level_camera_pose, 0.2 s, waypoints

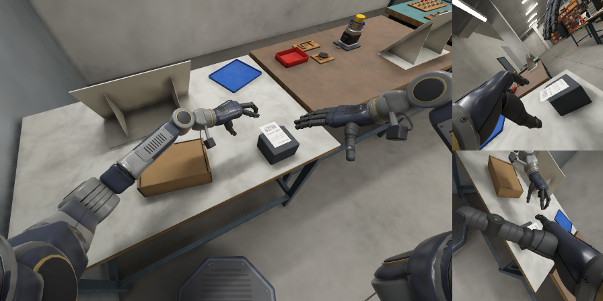R 297 451 342, 6 100 -4, -83 7 55, 96, tips 122 2 32, 27 143 97, 4 154 102, -18 145 97, -40 123 85. L 67 526 486, 54 80 27, -71 60 -36, 91, tips 15 6 124, 23 -98 127, 7 -102 125, -10 -41 66, -21 -39 60. Base. Head 0 55. Camera 1461, 0 82 57, 100 0 0
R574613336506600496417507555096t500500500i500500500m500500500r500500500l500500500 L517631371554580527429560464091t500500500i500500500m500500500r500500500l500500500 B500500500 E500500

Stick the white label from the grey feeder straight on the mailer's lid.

R574613336505600495417507555096t499498500 L525646376563571532437571469054t500476501i500514499m500521500r500501500 B500500499 E496498
